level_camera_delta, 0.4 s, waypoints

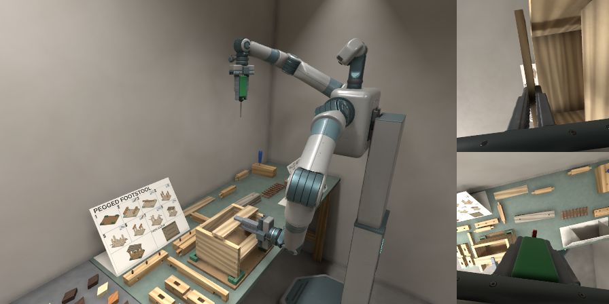R 69 149 1419, 0 100 0, 84 0 54, 42. L 45 636 999, -80 1 60, 0 100 -1, 11. Base. Camera 823, 0 31 95, 100 -1 0

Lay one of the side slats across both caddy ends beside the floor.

R500499500500500500490 L494417505457500534489 B500500500
